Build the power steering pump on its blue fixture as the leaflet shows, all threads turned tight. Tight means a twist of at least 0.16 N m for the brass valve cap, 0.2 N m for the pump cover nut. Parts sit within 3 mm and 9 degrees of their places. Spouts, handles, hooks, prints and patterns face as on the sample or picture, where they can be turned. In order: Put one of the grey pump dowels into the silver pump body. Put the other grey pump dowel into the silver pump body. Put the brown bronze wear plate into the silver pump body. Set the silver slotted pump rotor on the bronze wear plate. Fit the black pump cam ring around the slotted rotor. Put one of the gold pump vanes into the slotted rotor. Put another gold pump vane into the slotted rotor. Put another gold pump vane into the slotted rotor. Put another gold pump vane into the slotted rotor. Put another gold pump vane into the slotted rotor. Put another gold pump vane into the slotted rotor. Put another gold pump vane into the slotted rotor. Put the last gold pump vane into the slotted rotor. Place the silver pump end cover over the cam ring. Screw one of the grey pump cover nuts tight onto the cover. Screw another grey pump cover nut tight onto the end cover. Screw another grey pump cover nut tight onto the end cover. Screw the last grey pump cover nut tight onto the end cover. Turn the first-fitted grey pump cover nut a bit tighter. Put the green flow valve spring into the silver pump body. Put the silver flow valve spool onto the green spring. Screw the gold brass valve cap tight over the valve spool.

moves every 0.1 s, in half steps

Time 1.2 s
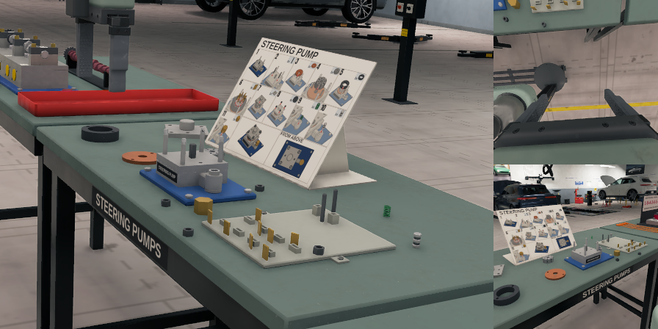C515 R455548519500600500552500415110e382473571

hold
R513502515
R535504537
R555506558
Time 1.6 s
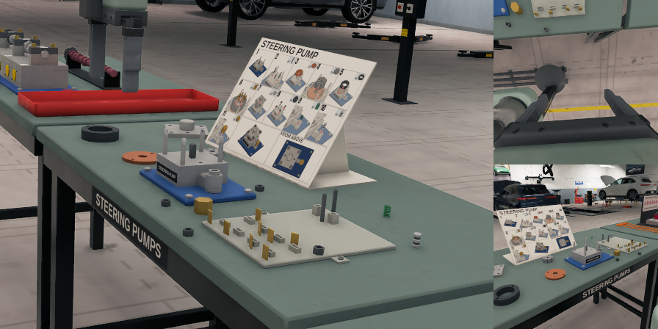C515 R460549525500600500552500415110e384473571

R565508569
R571508573
R573508573
R571508573
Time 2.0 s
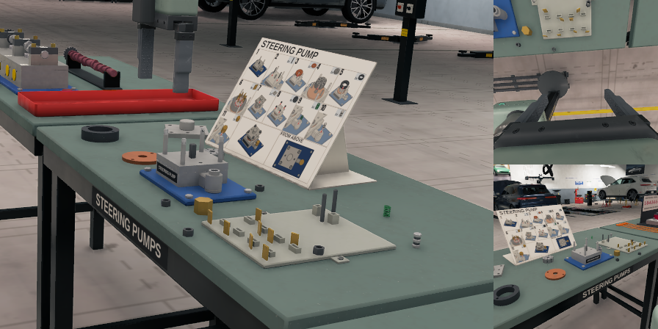C515 R476550541500600500552500415110e391474571

R569508574
R569510574
R570510571
R571508573
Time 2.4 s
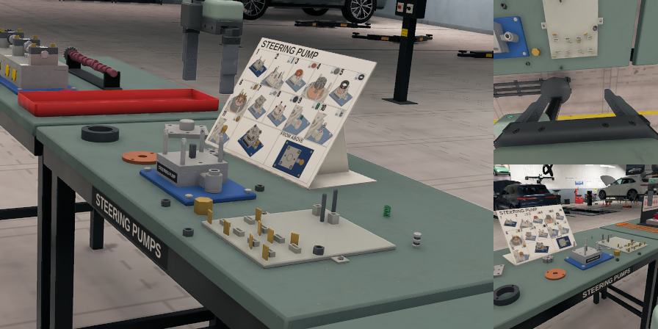C515 R492552558500600500552500415110e402477572

R571508573
R562508566
R551506552
R532502534
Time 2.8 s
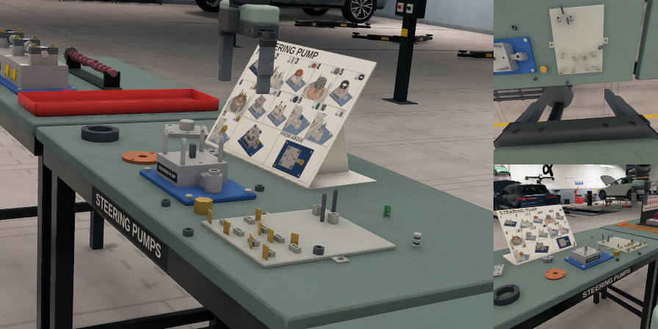C515 R504554571500600500552500415110e414481575

R513502515
hold
hold
R521520512500500500460
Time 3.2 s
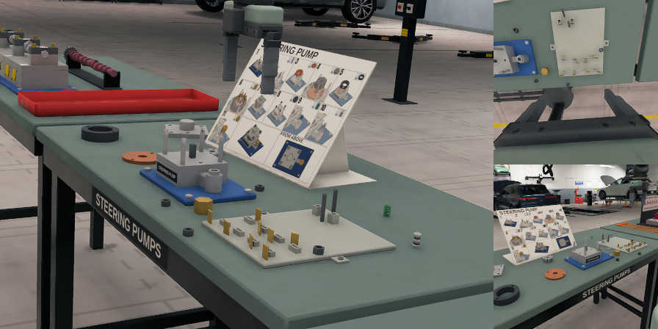C515 R505554573500600500552500415110e415482575

R543542528500500500460
R559556539500500500460
R565560544500500500460
R568562545500500500460
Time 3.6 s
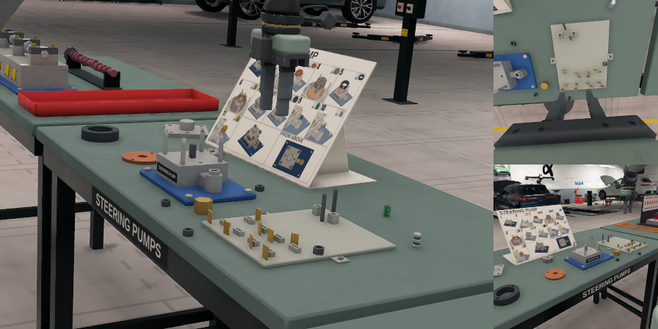C515 R519567582499600500552500415030e428490577

R568564545
R565562544
R568564545
R568564545
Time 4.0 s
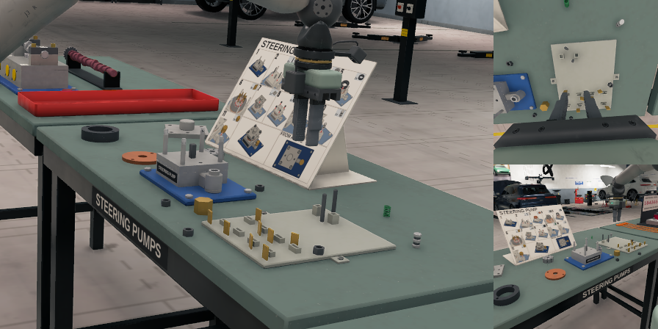C515 R534581592499600500552500415030e444504582

R565564544
R551560534
R535554522
R518530511
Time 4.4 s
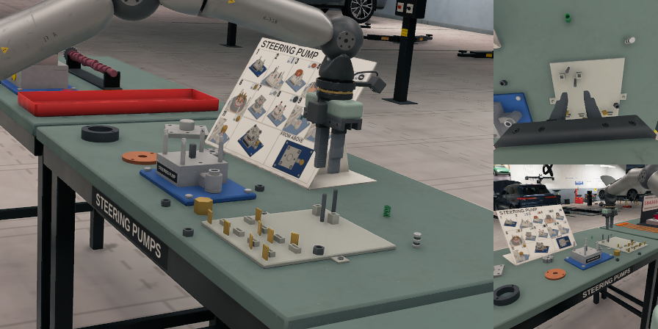C515 R544594599499600500552500415030e455520586

R506508504
hold
R500500500
R500504500
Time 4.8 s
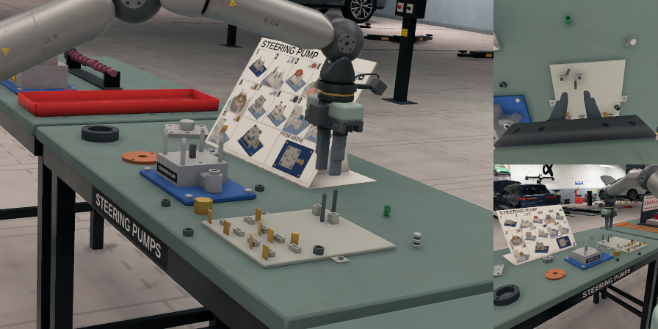C515 R544594599500600500552500415030e456521587

R499522498
R499540498
R498550501
R498550501501500497500
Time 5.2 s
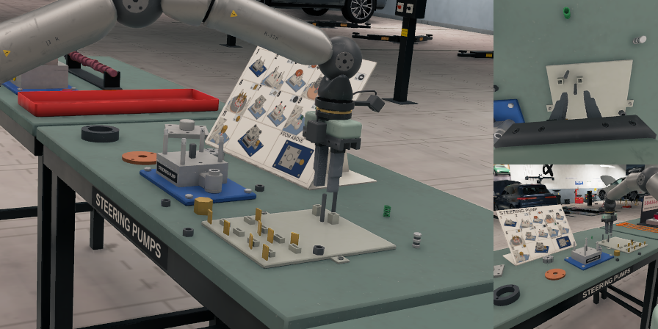C515 R544603599500600500552500415030e457522587

R498548501
R500542500
R500526500
hold
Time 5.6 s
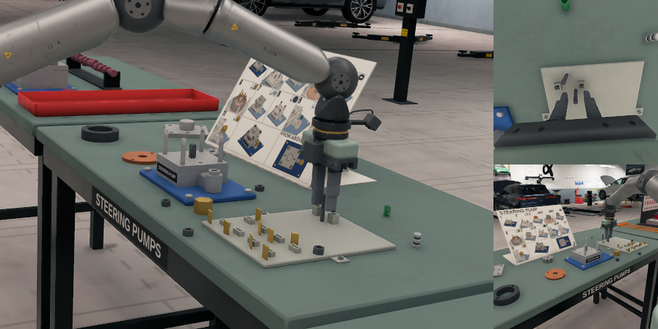C515 R544610599501600501552500415030e458524587

hold
R500500500500500500470
hold
hold
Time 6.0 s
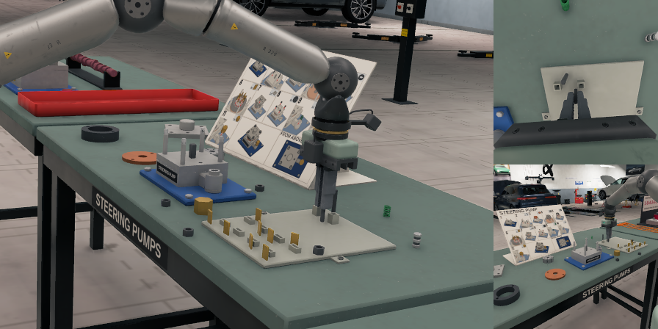C515 R544610599501600501552500415006e458524587

hold
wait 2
R495472504
R487446511
R468432530498500501500
